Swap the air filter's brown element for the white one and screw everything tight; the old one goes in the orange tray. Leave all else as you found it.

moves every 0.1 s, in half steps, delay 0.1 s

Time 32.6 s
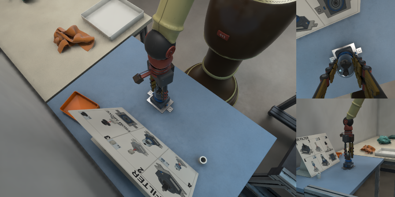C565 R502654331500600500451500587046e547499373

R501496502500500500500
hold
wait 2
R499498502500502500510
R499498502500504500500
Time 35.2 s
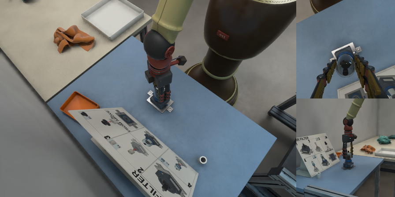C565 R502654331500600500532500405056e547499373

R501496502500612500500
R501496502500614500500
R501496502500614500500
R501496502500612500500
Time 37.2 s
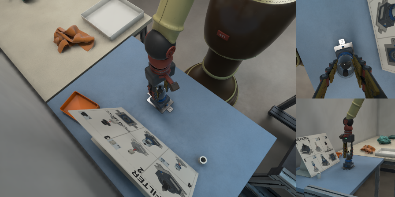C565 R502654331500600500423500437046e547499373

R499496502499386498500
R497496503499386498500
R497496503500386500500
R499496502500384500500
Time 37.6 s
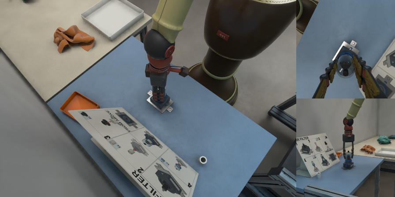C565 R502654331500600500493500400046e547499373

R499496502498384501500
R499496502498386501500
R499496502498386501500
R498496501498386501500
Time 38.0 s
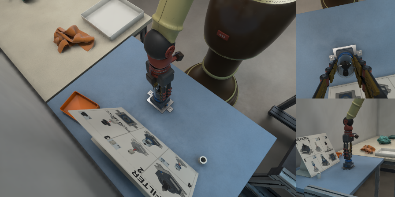C565 R502654331500600500569500428046e547499373

R498496501498386501500
R498496501498386501500
R498496501500388500500
R498496501499388498500
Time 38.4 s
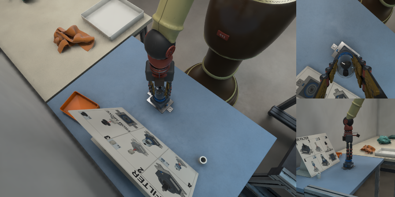C565 R502654331500600501600500503046e547499373

R499496502499386498500
R501496502498386499500
R501494502500386500500
R501494502500388500500
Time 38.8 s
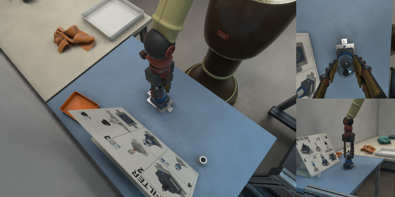C565 R502653331500600500566500575046e547499373

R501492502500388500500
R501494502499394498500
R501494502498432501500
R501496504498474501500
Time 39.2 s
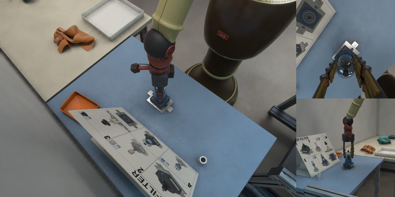C565 R502653331500600501495499600046e548499373

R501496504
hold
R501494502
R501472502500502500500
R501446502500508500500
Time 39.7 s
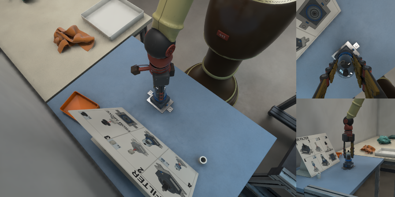C565 R502653331500600500490500600046e548498373

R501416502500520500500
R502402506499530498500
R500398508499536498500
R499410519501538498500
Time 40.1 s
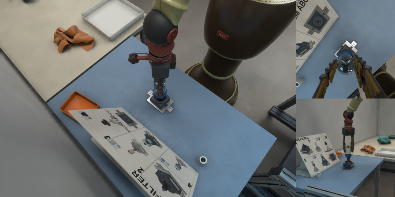C565 R502638331499600499503501600047e553489378

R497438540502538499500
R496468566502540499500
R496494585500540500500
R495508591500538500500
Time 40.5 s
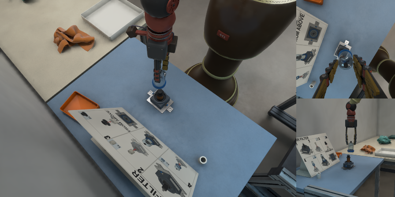C565 R501625338499600500531500595046e557479386

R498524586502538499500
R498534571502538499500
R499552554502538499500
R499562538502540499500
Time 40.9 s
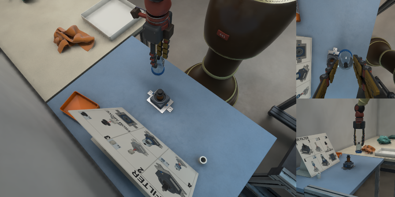C565 R501630355500600500556500583046e555478393

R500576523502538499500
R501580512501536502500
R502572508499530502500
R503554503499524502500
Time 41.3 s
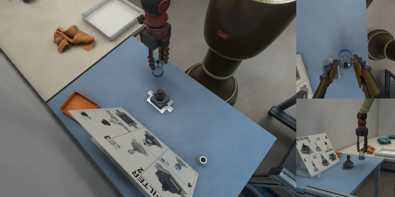C565 R501645361501600501577499564046e548487391

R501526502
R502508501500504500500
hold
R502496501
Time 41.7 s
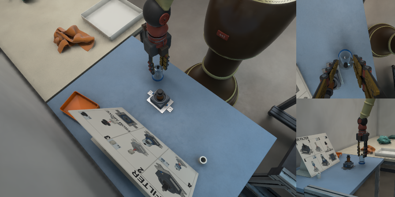C565 R501653361500600500583500555046e544492389

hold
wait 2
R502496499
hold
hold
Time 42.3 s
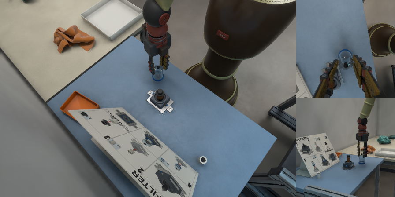C565 R501653361500600500583500555046e544492389

hold
R501510502
R501522502
R501518504
R501502502
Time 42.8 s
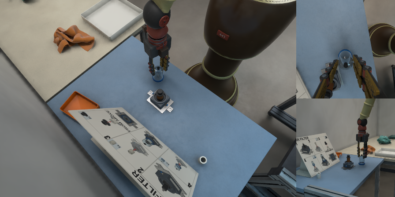C565 R501656361501600500583499555046e543494388

R502502501
hold
R501496502
hold
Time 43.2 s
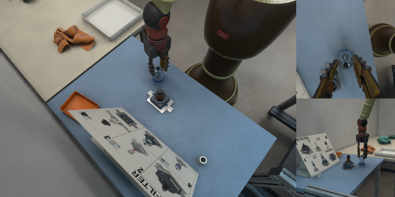C565 R501656361500600500583499555046e543495388

hold
hold
R502500501500500500520
R502502499
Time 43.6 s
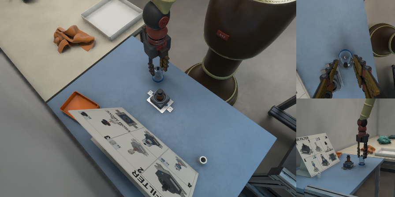C565 R501656361500600500583500555046e543494388

R502502499501500502500
hold
hold
R502494501
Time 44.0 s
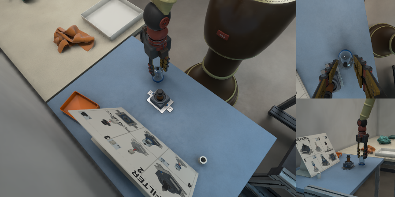C565 R501657361500600501583500555051e543495388

R503482503500508500500
R501470502500516500500
R499456502498526501500
R501448502500532500500
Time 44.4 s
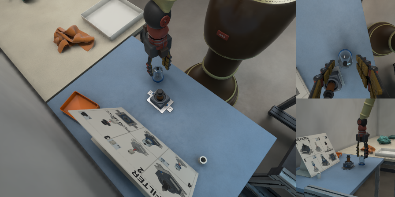C565 R501654361500600500586500551066e544493389

R501448498500534500500
R503454489500534500476
R502464472499536498500
R502472458499536498500
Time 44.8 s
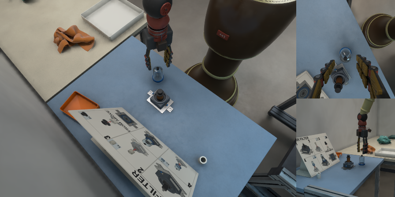C565 R501644360499600500596501529066e549486391

R503484441500534500500
R505492432500534500500
R505496426500534500500
R506496427500534500500
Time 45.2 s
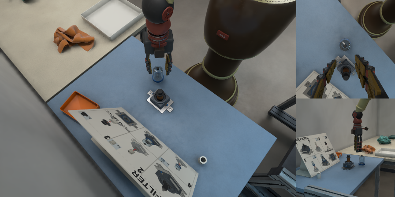C565 R501641348500600500600500503053e551487386

R506502434498534501500
R503508445498534501500
R502524464498532501500
R501536481498530501500
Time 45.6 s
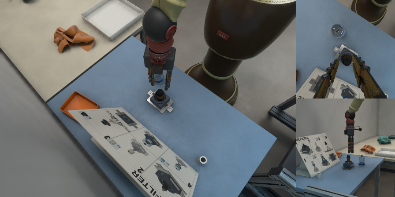C565 R502642333500600501597501478042e551491378

R501538496498524499500
R500530500498518499500
R501516504500510500500
R501504504
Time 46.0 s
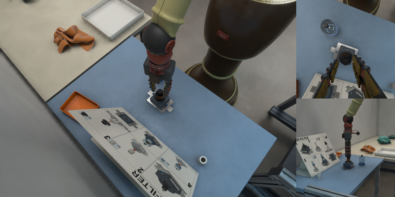C565 R502649330500600500592500460042e549496374

hold
R501496502498500501500
hold
hold
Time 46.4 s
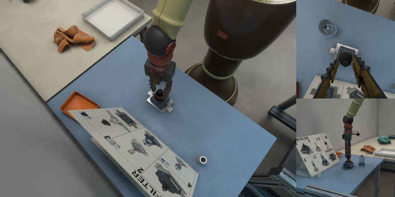C565 R502650331500600500591500459042e548497374

hold
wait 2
R499496504
hold
hold
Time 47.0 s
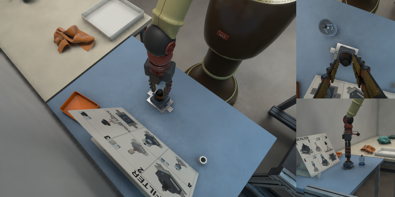C565 R501650331500600500591500459042e548497374

hold
R501498502500500500460
R501498502500500500460
R501496502500500500460
hold
R501496504
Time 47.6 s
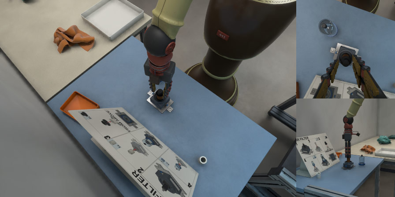C565 R501650331500600500591500459042e548497374

R501498504500500500461
hold
R501496502500498500500
R499496502500490500500
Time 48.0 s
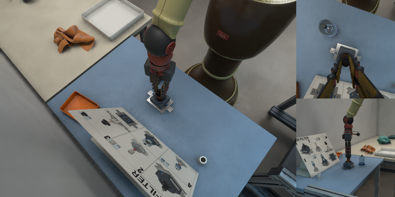C565 R502650331500600500591500459021e548497374

R499496502500480500500
R499496502498466501500
R499496502498452501500
R499496502500436500500
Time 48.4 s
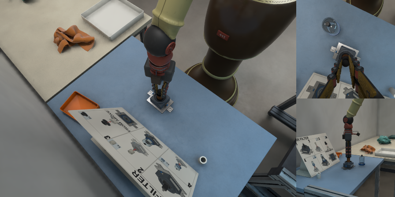C565 R502650331500600500596500472020e548497374

R499496502500424500500
R499496502500410500500
R499496502498400501500
R499496502498396501500
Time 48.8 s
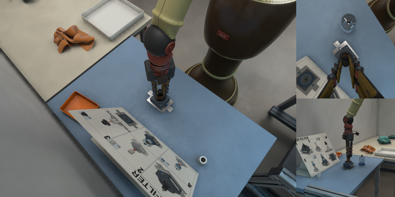C565 R502650331500600500597500526020e548497374

R499496502500394500500
R499496502501394502500
R499496502498394501500
R499496502498394501500
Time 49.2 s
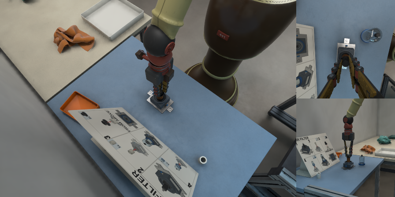C565 R502650331500600500552500586020e548497374

R499496504498394501500
R499496504499394502500
R499496504498400501500
R499496502498436501500
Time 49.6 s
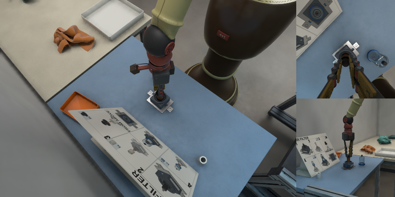C565 R502650331500600500478500597020e548497374

hold
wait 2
R501496502500500500500
hold
hold
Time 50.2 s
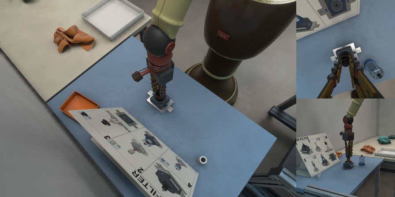C565 R502650331500600500451500587020e548497374

hold
R499496504500502500510
hold
R499496504500504500500
R499496504500512500500
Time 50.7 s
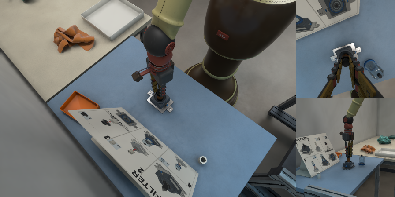C565 R502650331500600500452500587020e548497374

R499496504500548500500
R501496502500588500500
R501498502500608500500
R501498502501612502500
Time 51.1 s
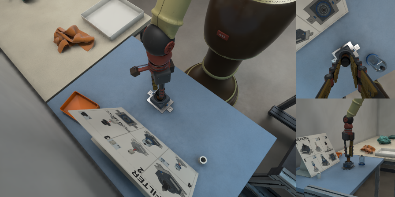C565 R501650331500600500483500599030e548497374

R501498504501614502500
R501496502500614500500
R501496502500614500500
R501496502500614500500
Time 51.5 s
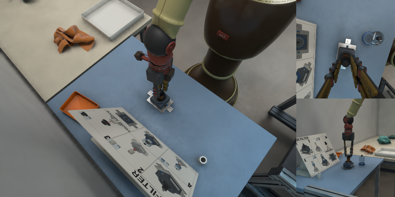C565 R502650331500600500561500579030e549497374

R501498504500614500500
R501496504500612500500
R501496502500612500500
R501496502500614500500
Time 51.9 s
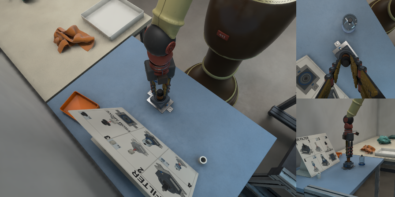C565 R502650331500600500600500509030e549497374

R501498502500614500500
R501498504500614500500
R501496502500612500500
R501496502500612500500
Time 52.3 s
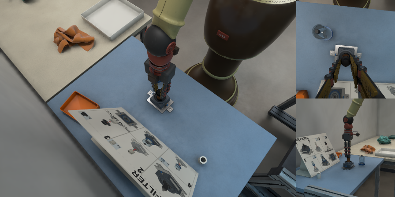C565 R502650331500600500574501433030e549497374

R501496502500614500500
R501498504500614500500
R499496504500614500500
R499496502500612500500
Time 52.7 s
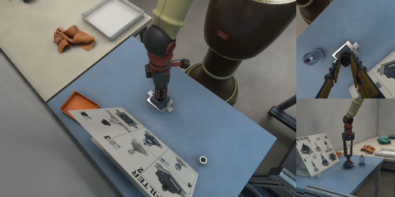C565 R502650331500600501501501400030e549497374

R501496502498612501500
R501498504500614500500
R501496504500614500500
R501496502500612500500
